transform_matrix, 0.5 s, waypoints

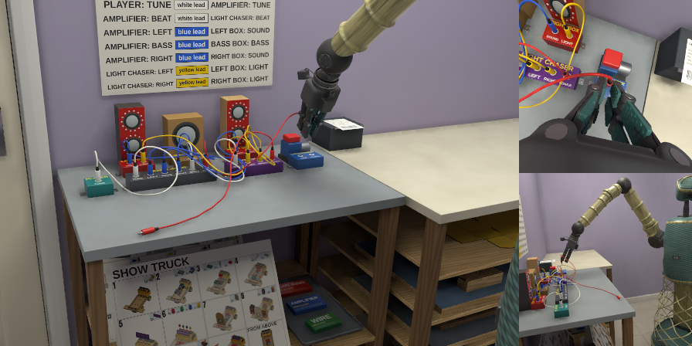R 801 -528 120, 40 -25 -88, -53 -85 0, 10. Base. Camera 131 739 503, 51 -79 -34, -83 -55 3
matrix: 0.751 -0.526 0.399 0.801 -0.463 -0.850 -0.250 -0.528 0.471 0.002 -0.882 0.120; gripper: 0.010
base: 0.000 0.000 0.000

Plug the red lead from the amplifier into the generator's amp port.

matrix: 0.747 -0.530 0.401 0.805 -0.465 -0.848 -0.253 -0.529 0.475 0.002 -0.880 0.114; gripper: 0.006
